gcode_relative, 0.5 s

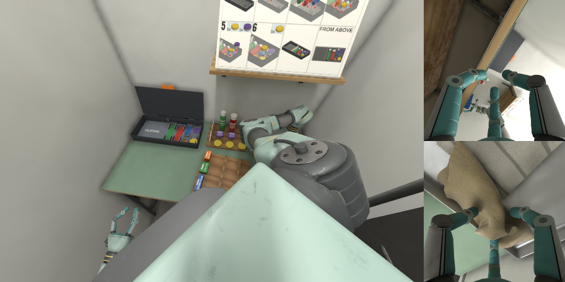R 179 -681 847, -2 3 -100, -56 -83 -1, 64, tips 0 -40 147, 34 20 147, -35 20 147. L 439 111 812, 66 -75 0, 66 58 49, 33, tips 0 25 147, 21 -12 147, -22 -12 147. Base. Head -42 52. Camera 80 -52 1538, 46 -41 -79, -67 -74 0

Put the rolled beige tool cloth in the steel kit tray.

T1 G91 G1 X1.2 Y-1.1 Z2.5 A0.0 B0.0 C0.0 S77.6
T1 M100 (thumb) 0.0 -7.7 0.0
T1 M100 (index) 6.9 4.2 0.0
T1 M100 (middle) -6.9 4.6 0.0
T2 G91 G1 X0.0 Y0.0 Z0.0 A0.0 B0.0 C0.0 S33.5
